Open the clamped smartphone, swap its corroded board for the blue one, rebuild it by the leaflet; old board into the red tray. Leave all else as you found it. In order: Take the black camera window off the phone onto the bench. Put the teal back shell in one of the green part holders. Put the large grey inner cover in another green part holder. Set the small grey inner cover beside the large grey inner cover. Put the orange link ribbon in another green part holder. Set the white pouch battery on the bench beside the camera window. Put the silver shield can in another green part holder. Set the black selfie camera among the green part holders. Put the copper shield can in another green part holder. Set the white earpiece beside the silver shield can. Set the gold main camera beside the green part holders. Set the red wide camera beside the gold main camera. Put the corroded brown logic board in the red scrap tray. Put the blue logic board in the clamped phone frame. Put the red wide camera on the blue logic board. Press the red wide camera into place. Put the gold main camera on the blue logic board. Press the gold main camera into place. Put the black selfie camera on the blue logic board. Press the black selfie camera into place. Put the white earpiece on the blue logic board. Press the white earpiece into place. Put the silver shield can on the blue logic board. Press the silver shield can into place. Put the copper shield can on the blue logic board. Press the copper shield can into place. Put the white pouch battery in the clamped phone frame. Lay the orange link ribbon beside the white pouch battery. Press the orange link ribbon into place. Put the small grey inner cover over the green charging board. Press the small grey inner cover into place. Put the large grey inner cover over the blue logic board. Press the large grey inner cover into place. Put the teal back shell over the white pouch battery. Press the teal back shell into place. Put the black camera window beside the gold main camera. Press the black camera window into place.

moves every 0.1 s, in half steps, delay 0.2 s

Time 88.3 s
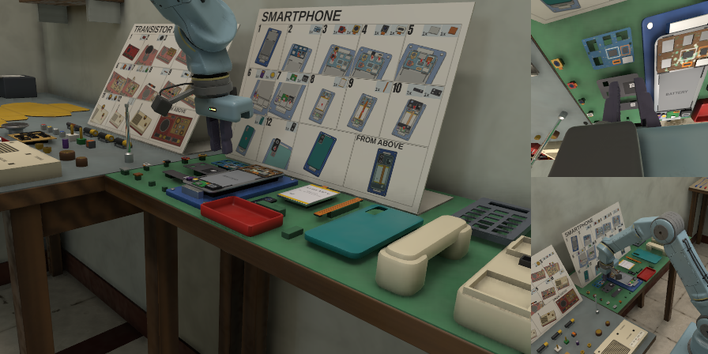C516 R486545442508599509572500431019e435451385

R561506444491500509500
R542514463491500509500
R526520476492500506500
R511514490
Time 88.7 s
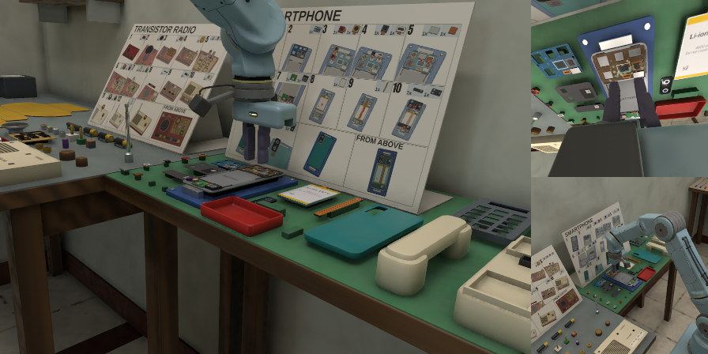C516 R500546430501600503572501431019e444455382

hold
R500500500
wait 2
R500504500501502502500
R500510500
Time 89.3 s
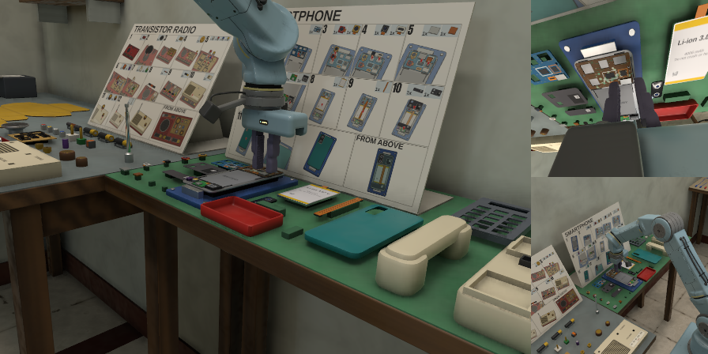C516 R501548428501600501572500431019e446457382

R500510500
R500508500
R502504499
R504502498
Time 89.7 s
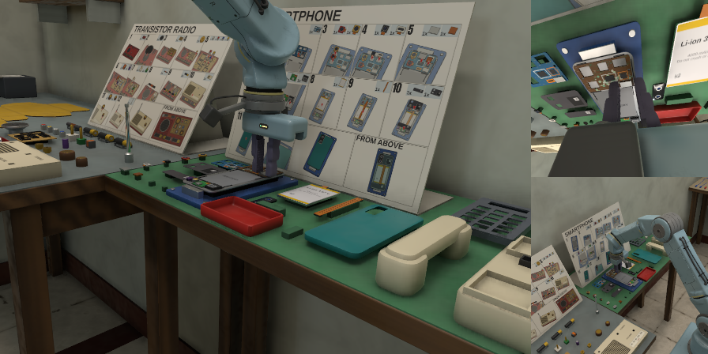C516 R501550428500600501572501430019e446458382

R502500499499500498491
hold
R500500500
hold
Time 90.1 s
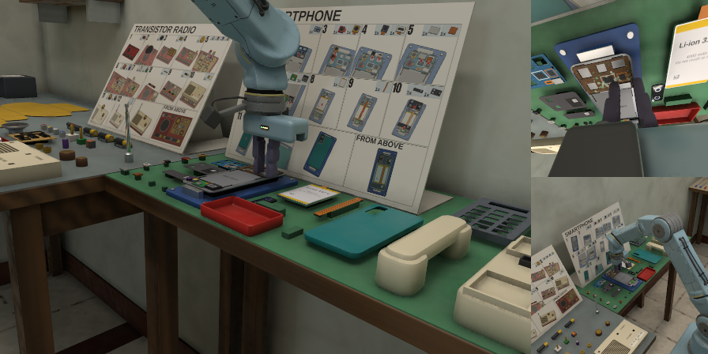C516 R501550428500600501572500430014e446458382

hold
hold
R500500500500500500490
hold
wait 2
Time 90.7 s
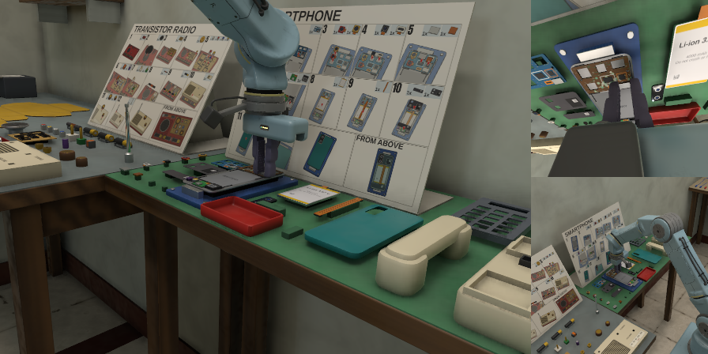C516 R501550428500600501572500430014e446458382

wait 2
R500494500
R498486496
R496482484
R493482465
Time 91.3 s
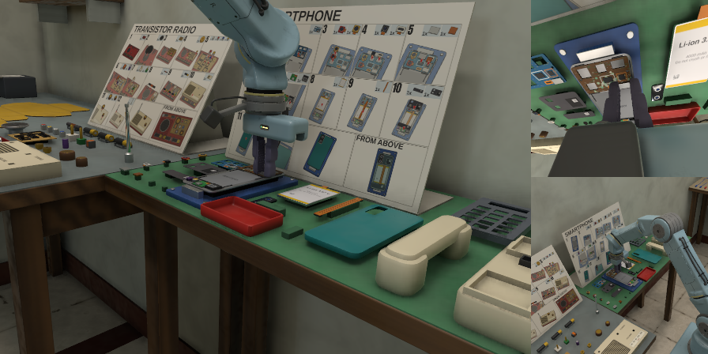C516 R501549428500600501572500430014e446457382

R490486442
R488494423
R487498412
R484498407
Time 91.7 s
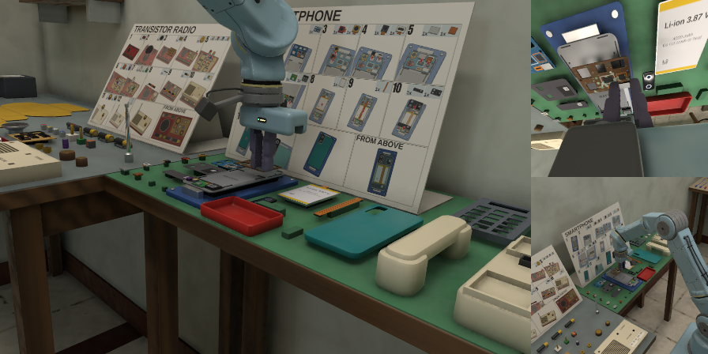C516 R500546418501600501572500430014e443451375

R485498409
R485500409499502503500
R487504421
R489510436500500500500
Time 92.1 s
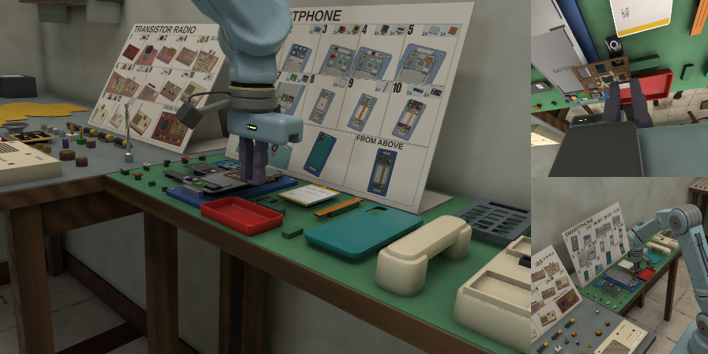C516 R497546398501600501572500430014e439446364

R491514457
R495516473
R499512489
hold
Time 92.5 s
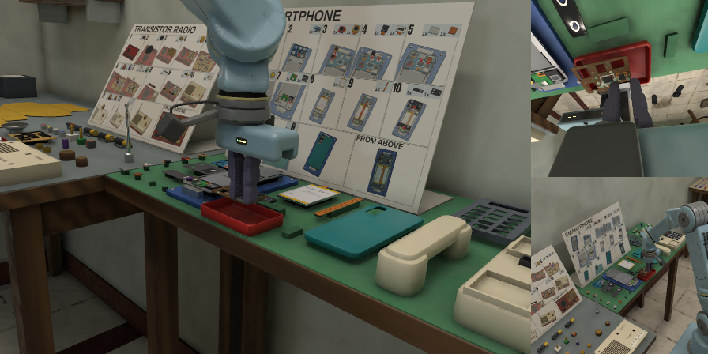C516 R495548386500600501571501430014e438444360

R500500500
hold
R500502500
R500508500
R502514499
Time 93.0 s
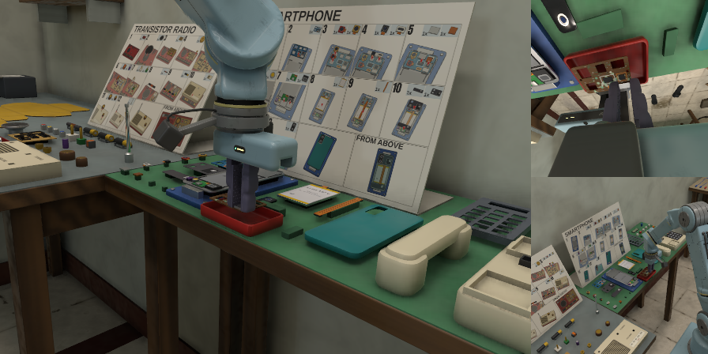C516 R495549385500600501571500430014e438444360

R503518501
R500520500
R500516500
R500510500
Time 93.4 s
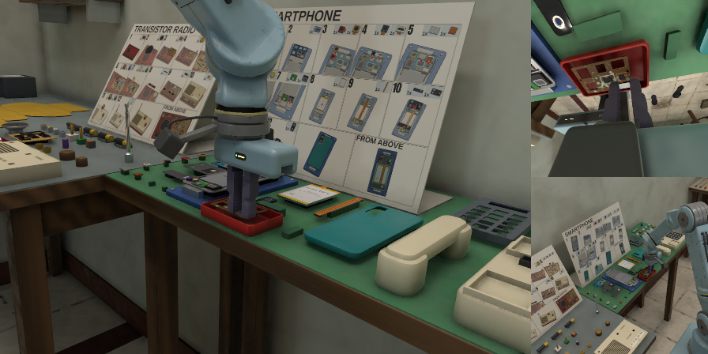C516 R495552385500600501571501430014e440446361

hold
hold
hold
R500500500500500500510
